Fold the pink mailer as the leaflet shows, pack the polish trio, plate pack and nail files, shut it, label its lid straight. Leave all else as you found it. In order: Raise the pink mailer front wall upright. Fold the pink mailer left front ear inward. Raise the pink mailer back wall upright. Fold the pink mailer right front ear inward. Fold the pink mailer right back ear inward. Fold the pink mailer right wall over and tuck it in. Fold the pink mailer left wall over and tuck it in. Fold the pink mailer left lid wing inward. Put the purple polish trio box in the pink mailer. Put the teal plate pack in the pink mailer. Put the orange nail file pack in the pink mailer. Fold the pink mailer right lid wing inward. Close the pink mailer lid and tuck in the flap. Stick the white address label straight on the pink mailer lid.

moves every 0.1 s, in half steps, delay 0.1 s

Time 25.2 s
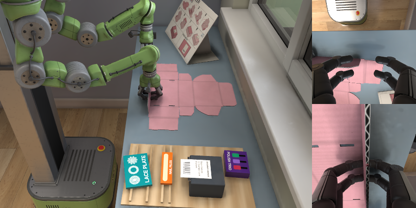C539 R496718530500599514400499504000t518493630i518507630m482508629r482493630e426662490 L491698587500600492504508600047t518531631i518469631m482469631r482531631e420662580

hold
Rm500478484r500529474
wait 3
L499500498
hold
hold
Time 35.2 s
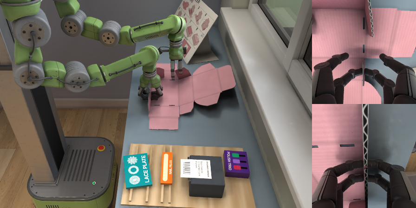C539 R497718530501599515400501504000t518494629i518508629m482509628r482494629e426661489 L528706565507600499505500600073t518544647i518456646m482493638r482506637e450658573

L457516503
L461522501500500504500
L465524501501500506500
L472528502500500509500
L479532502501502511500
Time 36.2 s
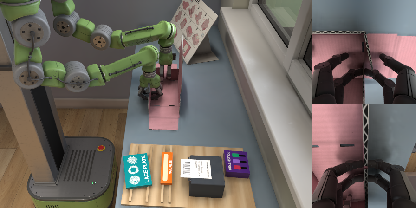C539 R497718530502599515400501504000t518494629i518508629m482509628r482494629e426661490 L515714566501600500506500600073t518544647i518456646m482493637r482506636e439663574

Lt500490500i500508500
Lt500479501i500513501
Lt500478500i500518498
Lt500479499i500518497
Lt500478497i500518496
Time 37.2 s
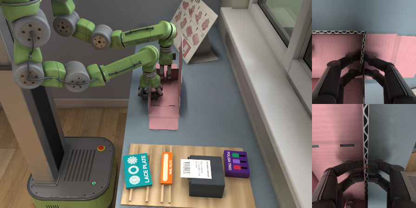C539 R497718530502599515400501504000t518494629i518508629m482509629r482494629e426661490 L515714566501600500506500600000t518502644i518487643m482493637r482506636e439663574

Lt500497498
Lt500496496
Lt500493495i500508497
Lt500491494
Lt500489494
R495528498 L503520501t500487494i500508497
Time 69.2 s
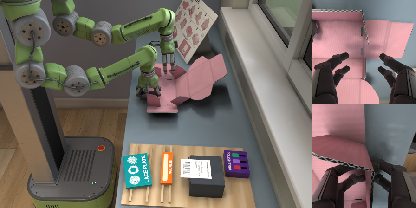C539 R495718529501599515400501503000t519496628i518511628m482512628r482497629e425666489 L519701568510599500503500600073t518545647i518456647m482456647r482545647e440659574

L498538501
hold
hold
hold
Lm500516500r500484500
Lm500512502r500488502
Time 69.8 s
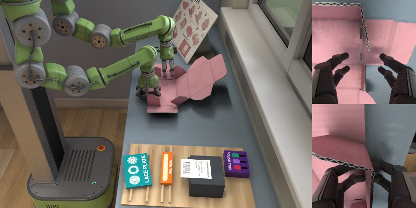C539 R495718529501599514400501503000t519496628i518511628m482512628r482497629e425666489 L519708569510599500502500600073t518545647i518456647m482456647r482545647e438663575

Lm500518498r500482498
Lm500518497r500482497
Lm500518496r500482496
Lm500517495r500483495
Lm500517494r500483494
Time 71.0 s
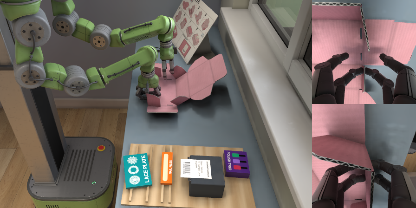C539 R495718529501599514400501503000t519496628i518511628m482512628r482497629e425666489 L519708569510599500502500600073t518545647i518456647m482493640r482507640e438663575

L493504495
L486508494
L481512494
L479516494
L479518494500500500500
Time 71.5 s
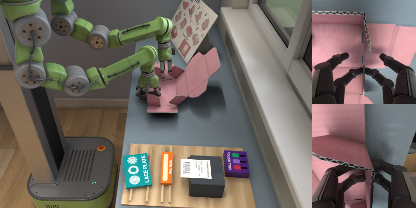C539 R495718529501599515400501503000t519496628i518511628m482512628r482497629e425666489 L516709568511599500502500600073t518545647i518456647m482493640r482507640e435664575

L484518494
L488516497
L493510499
hold
hold
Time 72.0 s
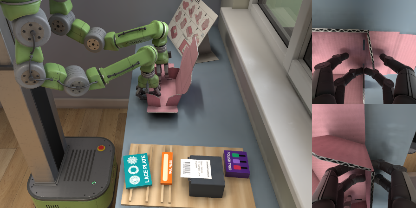C539 R495718529501599515400501503000t519496628i518511628m482512628r482497629e425666489 L513713567511599500502500600073t518545647i518456647m482493640r482507640e431666575

Lt500480500i500516500
Lt500478501i500512502
Lt500477500i500518498
Lt500478498i500518497
Lt500477496i500518496
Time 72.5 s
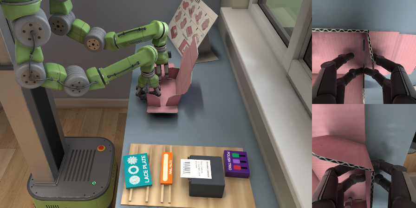C539 R495718529501599514400501503000t519496628i518511628m482512628r482497629e425666489 L513713567511599500502500600035t518522648i518471647m482493640r482507640e431666575

Lt500482496i500516496
Li500515496
Lt500492496i500514496
hold
Lt500496498i500515494
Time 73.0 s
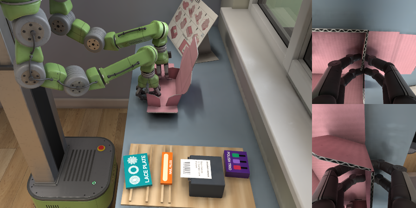C539 R495718529501599514400501503000t519496628i518511628m482512628r482497629e425666489 L513713567511599500502500600000t518503644i518488644m482493640r482507640e431666575

Lt500495496
Lt500493495
Lt500490493i500512494
Lt500487493i500511495
Lt500486493
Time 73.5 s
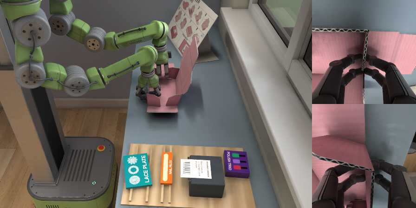C539 R495718529501599514400501503000t519496628i518511628m482512628r482497629e425666489 L513713567511599500502500600000t518504644i518490643m482493640r482507640e431666575

hold
hold
hold
L496508500
L494514501
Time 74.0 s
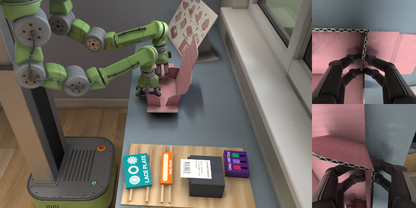C539 R495718529501599514400501503000t519496628i518511628m482512628r482497629e425666489 L513713567511599500502500600000t518503644i518489644m482493640r482507640e431666575

L492518502
L492520502
R496522497 L492522502
R496520497 L492526502
R496514497 L494530501
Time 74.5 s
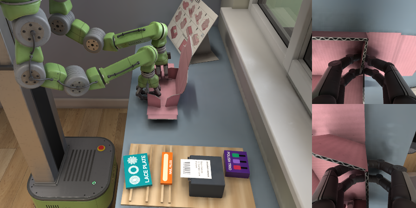C539 R495718529501599514400501503000t519496628i518511628m482512628r482497629e425666489 L512714567512599500502500600000t517501643i518488644m482494639r482507639e430667575

R496510497 L495532503
L495530503
hold
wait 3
R496506497t500507494i500486492m500488493r500515490
R496502497t500501500i500499500m500499500r500501500 L495530503
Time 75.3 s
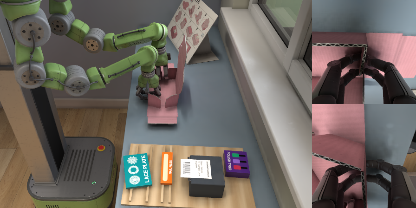C539 R495718529501599514400500504000t519496629i518511629m482511628r482496629e425666489 L512715567512599499502501600000t517501642i518487643m482494639r482507639e430668575

R496498497t500499500i500501500m500501500r500499500
R496496497t500498500i500502500m500502500
R499494498t500498499i500503500m500503500r500499499 L494530501
R500488500t500498499i500503500m500503500r500499499
R501454502t500489500i500509501m500509501r500488499
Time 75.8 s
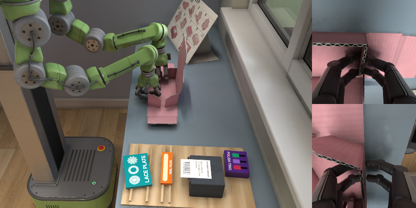C539 R495717529500599514400500504004t519492629i518512629m482513628r482493631e425666489 L512715567512599499502500600000t517500642i518487643m482494639r482507639e430668575

R500416500t499481500i500514501m500515502r500480499
R504402494500506500500t499478501i500518503m500519505r500476499 L494530501500500504500
R507410483500516504500t499486501i500514503m500515505r500483500 L496530500501500506500
R514442464502534508500t500494501i500508501m500508502r500492501 L496530500501500506500
R521474447503548510500i500501499m500501498 L496530500501500506500
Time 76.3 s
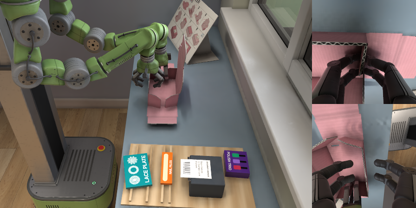C539 R495695526501599515401499513045t518469630i518531632m482533633r482470630e427658489 L512716567510600499502501600000t517500642i518487643m482494639r482507639e431667575

R524492439502554513500m500498497 L496530500502500508500
R524498439502556513500i500499499 L496530500502500508500
R521500438503558510500 L494530501501500506500
R521498438503558510500 L494530501501500506500
R521498438501556511500e514496482
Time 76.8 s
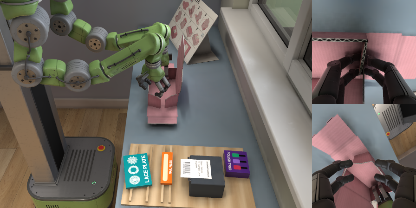C539 R501693509499598518422488561046t518469631i518531631m482531631r482469631e430657485 L512716567506600499502501600000t517500642i518487643m482494639r482507639e433666575

R522500440501556511500e511486481 L494530501500500500500e496508500
R522500440502556513500e511488481 L494528501501500497500e487520500
R521500438503556510500e514494480 L494528501501500497500
R521502438503556510500e513498480
R520510441501554511500e511498481
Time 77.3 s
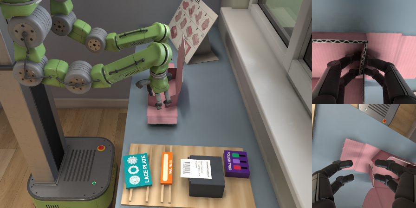C539 R506693492500598521466480592046t518469631i518531631m482531631r482469631e433655479 L512716567508600499502501600000t518500642i518487643m482494639r482507639e432667575

R518534446501550511500
R515558457502540508500
R511576477499522503500
R504580494500508500500
R501552502
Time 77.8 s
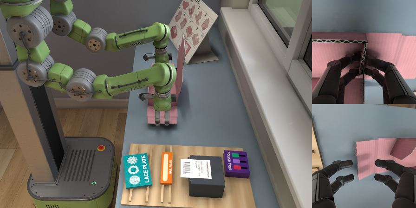C539 R510707481500597523502477597046t518469631i518531631m482531631r482469631e436661475 L512716567508600499502501600000t518500642i518487643m482494639r482507639e432667575

R501518502499500498500
hold
hold
hold
R503526510496500500500 L494534501
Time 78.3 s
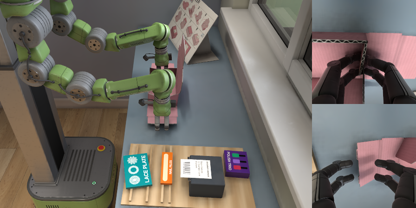C539 R510711481501597523502477597046t518469631i518531631m482531631r482469631e434664475 L512716567508600499502501600000t518500642i518487643m482494639r482507639e432667575

R503546521491500500500 L494536501
R502534532489498501500 L494530501
R502510541489498501500 L494524501
R501490542487500500500 L494518501
R500478540482502500500 L494514501
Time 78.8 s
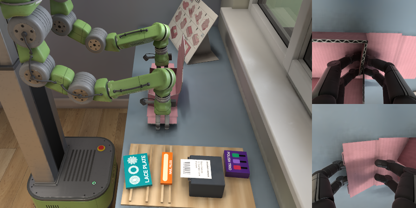C539 R510717488500599514501486599046t518469631i518531631m482531631r482469631e434667478 L512716567507600499502501600000t518501642i518487643m482494639r482507639e432667575

R501484542476500501500
R501492542470500502500 L494514501
R499488534473500500500r500501500
R496482529480500501500i500498499m500497499r500503499
R499480525483500502500t500503499i500496499m500494498r500506498
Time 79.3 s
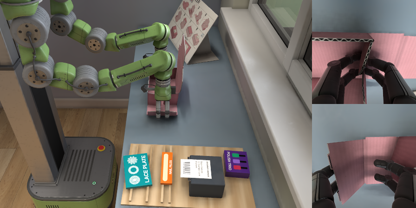C539 R510713496500600492502508600044t518469631i518528630m482531631r482468631e436664485 L512715567507600500502500600000t518501642i518487643m482493639r482507639e432667575

R499480521485500501500t500504499i500495498m500493498r500507498
R500488513t500503500i500498499m500497499r500505499
R499498507t500502499i500502500m500499500r500504499
Rt500500499i500504502m500502501r500502500
Rr500501500
Ri500504502m500503501
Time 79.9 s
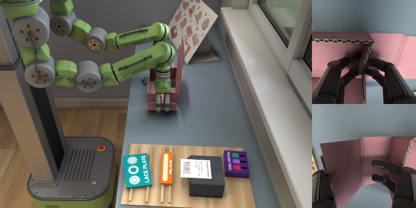C539 R511709499500599484502516599037t518470630i518524629m482525629r482470630e438661489 L512716567507600499502500600000t518501642i518487643m482493639r482507639e432667575

Ri500504501
Rt500499500i500505501r500501500
hold
R497502504t500501500i500502500m500498499r500503499
R497498504t500508498i500491496m500489496r500513495 L496518500
R495496504t500515494i500480490m500479490r500523489 L496520500
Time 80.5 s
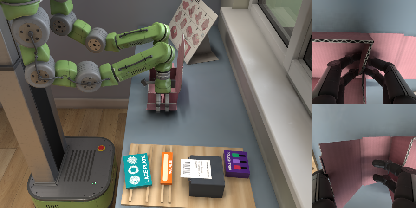C539 R510709499500599484502516599039t518470630i518525630m482527629r482470630e438661489 L512716567507600499502500600000t518501642i518487643m482493639r482507639e432667575

R496494506t500519492i500475485m500475486r500529485 L495522503
R500496509t500513494i500483490m500483490r500522489 L495526503
R502496508t500513496i500486495m500486495r500517494
R501494506t500508500i500488498m500489499r500515496
R501496506t500505501i500490498m500491499r500513497
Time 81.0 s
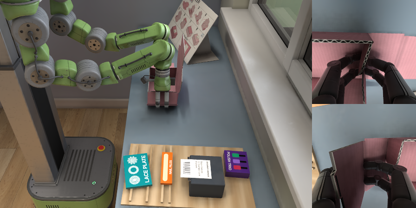C539 R510707501500599484502516599001t518490624i518506622m482506621r482490623e438660490 L512716567508600499502501600000t518501642i518487643m482493639r482507639e432667575

R502498508t500502500i500493497m500494498r500510496
R500498509t500499500i500498498m500499499r500505498
R500498509t500496501i500503500m500503501r500501500
Rt500494503i500506502m500506503r500498502
Rt500494503i500508504m500509505r500495503
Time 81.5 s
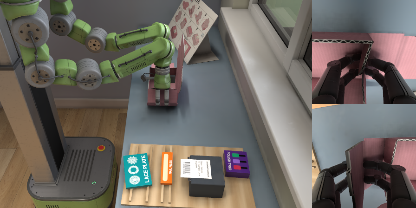C539 R510706502500599484502516599003t518487626i518507624m482507624r482489625e438659490 L512716567508600499502501600000t518501642i518487643m482493639r482507639e432667575

Rt500497504i500509506m500509506r500494505
Rt500499502m500507504r500494504
Rm500505503r500495504
Rm500504502
Rr500499500
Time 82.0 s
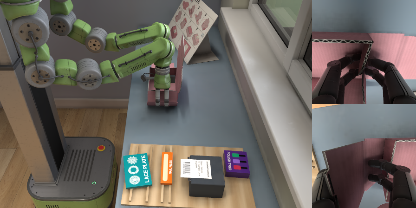C539 R510706503500599484502516599017t518483630i518516630m482517631r482482631e438659490 L512716567507600499502501600000t518500642i518487643m482493639r482507639e432667575

Rr500501499 L501500502500500500500
Rr500502499
hold
Ri500501500
Rm500499499 L496504497
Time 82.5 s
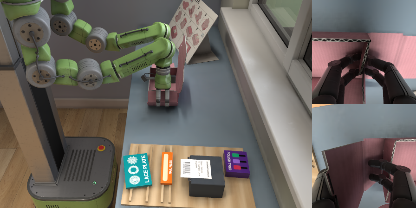C539 R510706503499599484502516599017t518483630i518516631m482519632r482483631e438659490 L512715568507600499502501600000t518501643i518487644m482493639r482507639e432667575

Rt500496500i500505500m500503499r500497499
R499496498t500490501i500512500m500508499r500489499 L497508499
R499492503502500499500t500487501i500519500m500514500r500483499 L497512499
R499486512504500500500i500518499r500484499 L499516498500500504500
R499480521506500499500i500515499m500509500r500492500 L500520500499500507500
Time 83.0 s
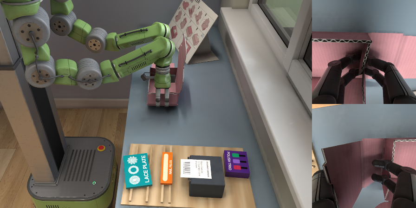C539 R510705503500599485502515599040t518472631i518528630m482527631r482471630e438659490 L512715567508600499502501600000t518501643i518487644m482493639r482507639e432667575

R502476530509500500500t500497501r500499501 L500520500500500509500
R501476539511500499500t500500501i500493499m500494498r500506499
R502478546513500500500t500504500i500484498m500487497r500511498
R501480548518500500500t500508498i500480496m500484495r500514496
R502484550525500501500t500505499i500488498m500490497r500510498
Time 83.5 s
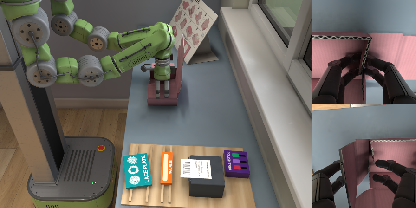C539 R510698513500600496502504600042t518470632i518528629m482524629r482472629e440656492 L512716567504600499502501600000t518501643i518488643m482493639r482507639e435665575

R501482548533500499500t500497499i500506503m500509503r500495502
R503472538547500500500i500510504r500490504 L498518501502500504500
R501462520557500499500r500489503
R502452490560500500500r500493502
R500452455554500500500m500502500r500499500
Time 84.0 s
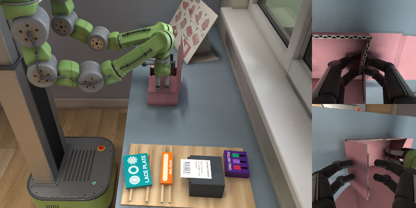C539 R510690524501593536502464593045t518469631i518530631m482530631r482468631e441660488 L512716567503600499503501600000t518501643i518487643m482493639r482507639e435665575

R499466416531500500500r500502499
R497488390
R499508380
R500528382
R500544391
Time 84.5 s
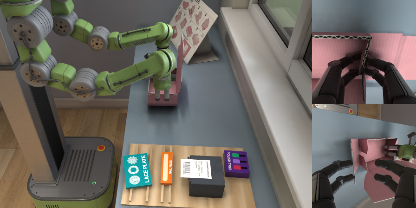C539 R510685498502584554502446584046t518469631i518531631m482531631r482468631e438660475 L512716567503600499503501600000t518501643i518487643m482493639r482507639e435665575

R498558405
R498570432
R499570465e494520492
R502554517e487520511
R501534562
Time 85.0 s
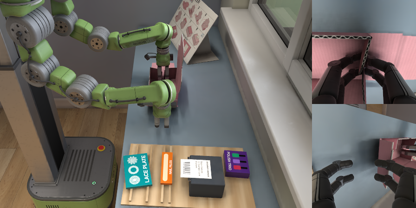C539 R510701480501584554502446584046t518469631i518531631m482531631r482468631e437663468 L512716567503600499503501600000t518501643i518488643m482493639r482507639e435665575

R501506584 L498518501
R501482589
R501472589
R503470588
R503478588
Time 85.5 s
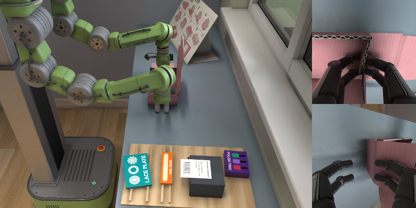C539 R510700503501585553502447585046t518469631i518531631m482531631r482468631e435666475 L512716567503600499503501600000t518501643i518488643m482493639r482507639e435666575

R503492583
R500510569
R500520551
R502516526
R502508508
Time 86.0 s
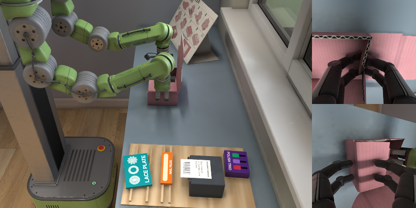C539 R510700521501585553502447585045t518469631i518530630m482530630r482468631e436668481 L512716567503600499503501600000t518501643i518487643m482493639r482507639e435666575

hold
Ri500502501m500501501
hold
hold
R500510500487500500500t500502500i500496500m500497500r500504500 L500512500500498509500
R500518500473500500500t500504500i500495500m500495500r500505500 L500506500501498515500
